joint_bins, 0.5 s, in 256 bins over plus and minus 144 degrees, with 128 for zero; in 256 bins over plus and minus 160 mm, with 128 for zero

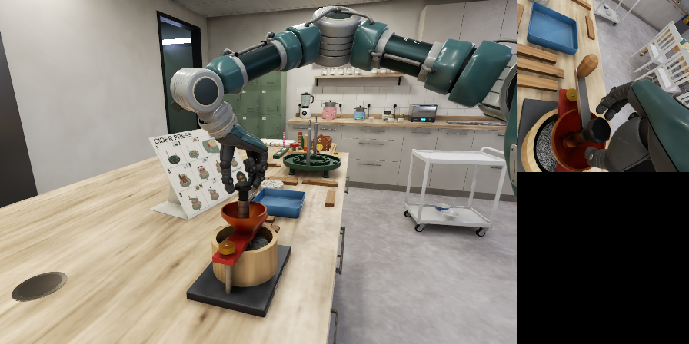R joints 111 16 -123 80 111 -107 171, 535 -116 223, -1 -1 -100, -47 -88 1, 46, tips 15 16 124, 24 77 126, 6 77 125, -10 40 66, -21 40 59. Torso joints 822. Base. Camera 311 424 415, 32 -91 -27, -94 -33 -1

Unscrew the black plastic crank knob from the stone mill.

128 128 128 130 126 129 125 42 130 158 120 127 111 125 127 113 124 128 128 126 128 128 126 128 128 128 128
